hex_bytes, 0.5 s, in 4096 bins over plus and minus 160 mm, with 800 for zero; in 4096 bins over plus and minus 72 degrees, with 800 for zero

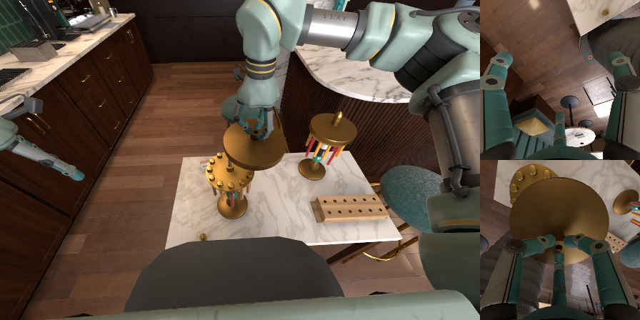R 42 315 372, 1 100 0, 100 -1 4, 19, tips 0 -16 144, 11 8 145, -21 10 147. L -416 300 207, 0 100 0, 100 0 6, 142, tips 0 82 147, 71 -41 147, -71 -41 147. Base. Camera 759, 0 76 64, 100 0 0

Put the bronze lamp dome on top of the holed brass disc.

8105979F9800800800F808008008008087FE8118008008007FD7FB800800800800000800800800800800800800800800800800800
